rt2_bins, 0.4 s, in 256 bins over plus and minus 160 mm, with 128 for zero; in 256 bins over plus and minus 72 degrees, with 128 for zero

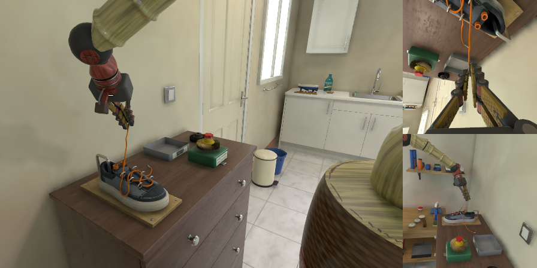R 710 -219 246, 13 -62 -77, 98 22 -1, 5. Base. Camera 354 389 440, 18 -92 -33, -98 -20 1

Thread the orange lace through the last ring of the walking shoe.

0 133 125 171 125 127 134 254 128 128 128
